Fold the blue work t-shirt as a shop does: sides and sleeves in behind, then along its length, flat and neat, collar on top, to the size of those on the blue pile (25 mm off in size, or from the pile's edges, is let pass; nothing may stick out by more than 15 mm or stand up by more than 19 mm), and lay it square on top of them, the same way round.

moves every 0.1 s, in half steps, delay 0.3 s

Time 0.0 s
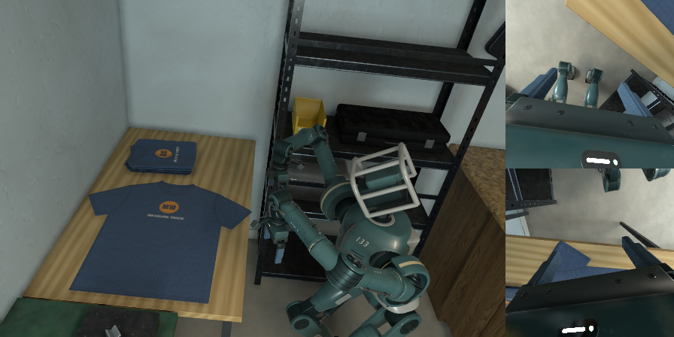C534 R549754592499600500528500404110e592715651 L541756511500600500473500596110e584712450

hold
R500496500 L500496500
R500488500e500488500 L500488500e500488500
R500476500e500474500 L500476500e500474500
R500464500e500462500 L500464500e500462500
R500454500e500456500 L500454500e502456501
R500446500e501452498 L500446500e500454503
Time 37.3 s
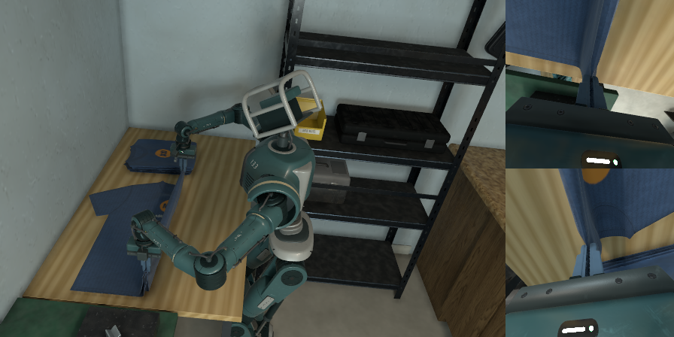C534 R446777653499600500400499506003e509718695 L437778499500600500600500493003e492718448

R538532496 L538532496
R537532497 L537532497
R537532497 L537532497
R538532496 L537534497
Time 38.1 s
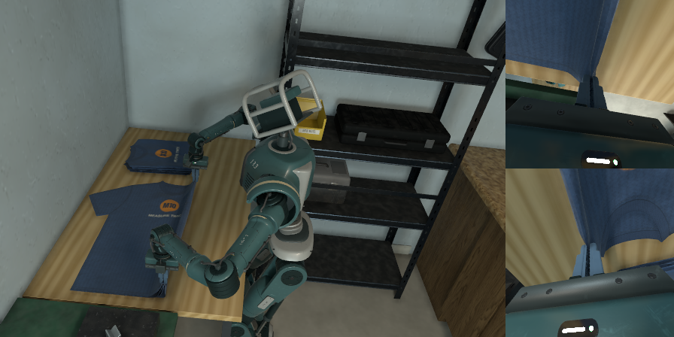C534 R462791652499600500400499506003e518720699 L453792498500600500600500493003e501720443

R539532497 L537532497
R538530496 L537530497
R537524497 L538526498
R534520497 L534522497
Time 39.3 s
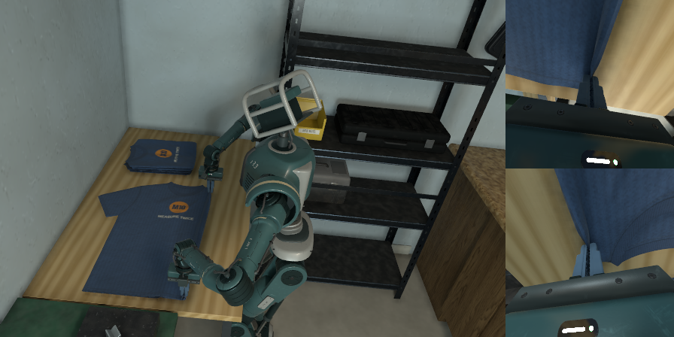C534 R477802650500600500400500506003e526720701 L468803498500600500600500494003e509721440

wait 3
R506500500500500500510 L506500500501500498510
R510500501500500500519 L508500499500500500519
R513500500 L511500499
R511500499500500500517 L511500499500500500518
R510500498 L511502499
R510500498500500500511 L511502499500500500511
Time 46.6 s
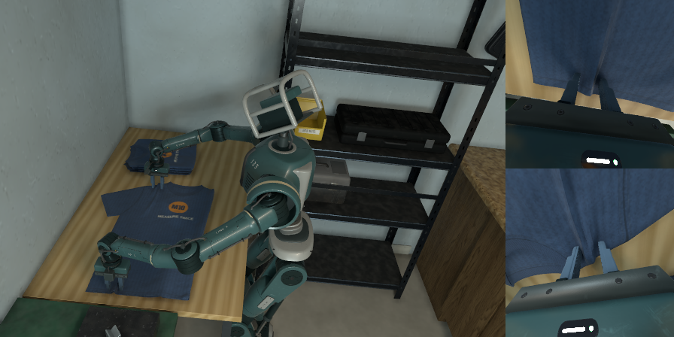C534 R414804654500600500400500506030e485732673 L406806501499600500600501493030e473731473

R510506501 L508504499
R507504501500500500494 L507506498500500500494
R507504501 L507504498
R508506499500500497496 L508504497500500497496
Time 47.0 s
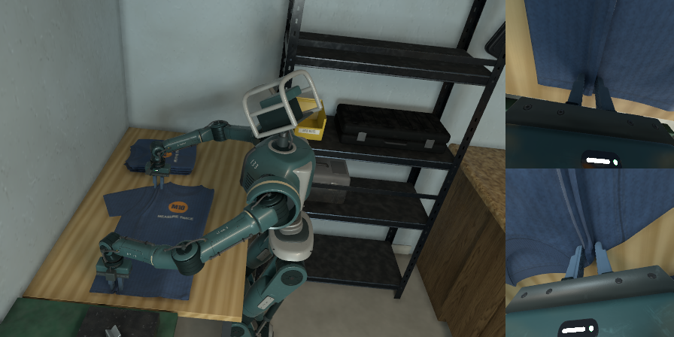C534 R416804653499600500400499506017e486732674 L407806501499600500600501493017e473730471

R510506501 L510504498
R510506501500502500495 L508504499500498500495
R510504501 L508504499
R510506501 L508504499
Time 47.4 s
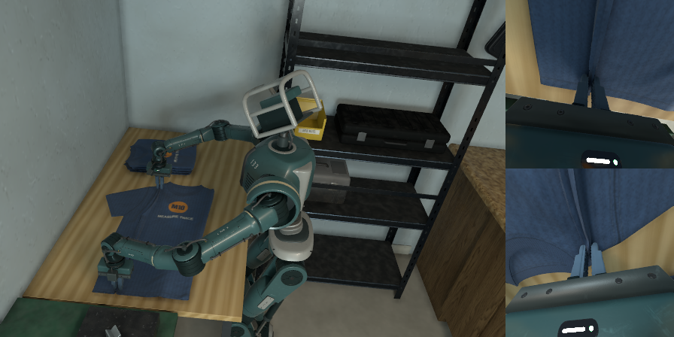C534 R417804653500600500400500506006e487732675 L409806501500600500600500493007e474730470

hold
hold
hold
R504498501 L504498498
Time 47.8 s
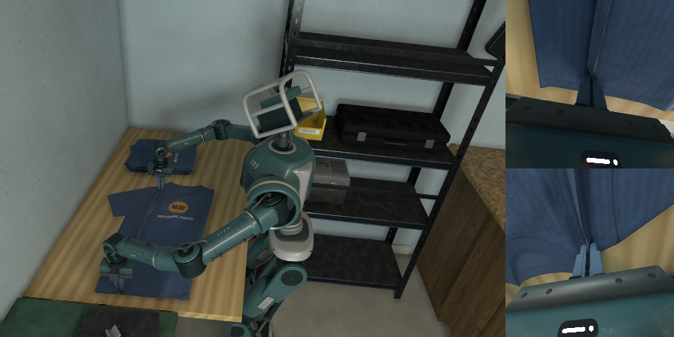C534 R418804653499600500400499507004e488731676 L410806501499600500600501494003e475730469

R507490501 L507488498
R509478502 L508476497
R510468501 L511468496
R521460500 L521462497
R533458499 L532458496
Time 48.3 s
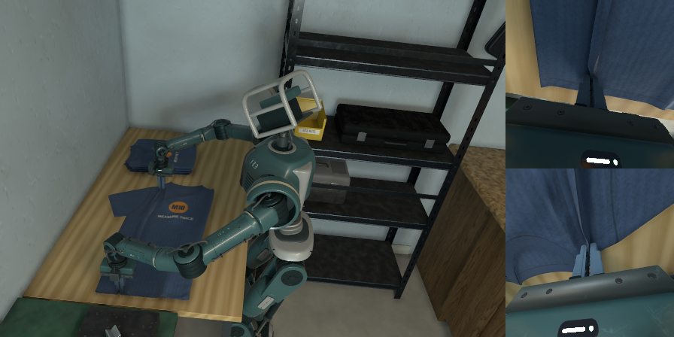C534 R419802654500600500400500507004e489730678 L411804501500600500600500494003e476729467

R541456498 L539456494
R542456497 L542454494
R541454498 L541454495
R541454498 L541456495
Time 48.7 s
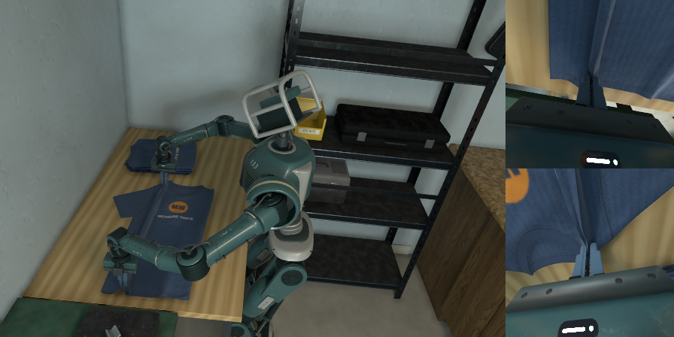C534 R425793653499600500400499507004e494727684 L417795500499600500600501494003e480725461

R543456500e530476526 L542456497
R544456498e527472523 L544456495
R545454497e527476521 L546454495
R548452496 L548454496
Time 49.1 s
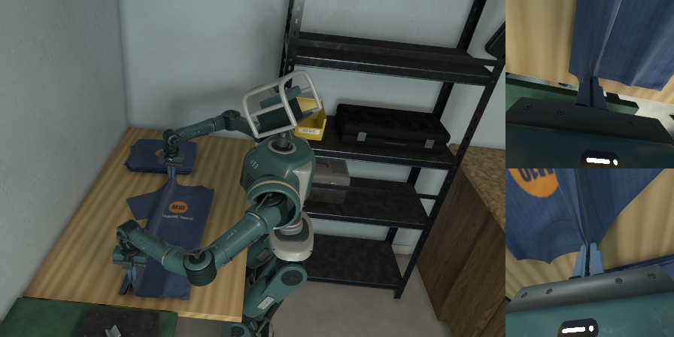C534 R434784653499600500400499507004e500722690 L426786499499600500600501494003e486721454

R551452496 L548452496
R549452498 L549452495
R548450496500500497500 L549452495e531474476
R548452496 L549452495
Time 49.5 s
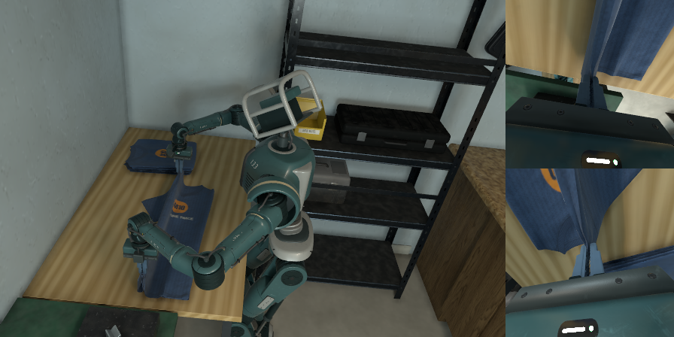C534 R444774653499600500400499507004e507717695 L436776499499600500600501494003e492718448

R548452496 L548454496
R549452498 L551454496
R551452496 L551452496
R551454496 L548454496
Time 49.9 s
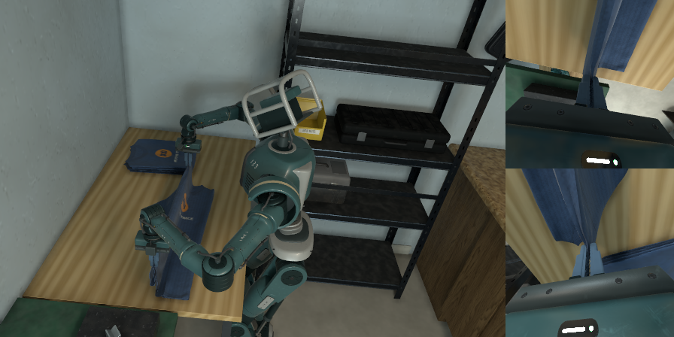C534 R455764652500600500400500507004e514713698 L446765498500600500600500494003e499713443

R549458498 L548458496
R548462496 L548462496
R548464496 L546464495
R548464496 L545466497
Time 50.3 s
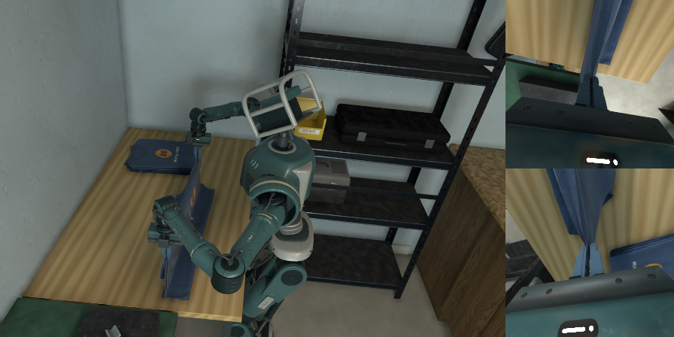C534 R466754651500600500400500507004e522710701 L457756497500600500600501494003e505710440

R545466497 L542468497
R539472497 L539472497
R531476498 L531476498
R523482498 L523482498
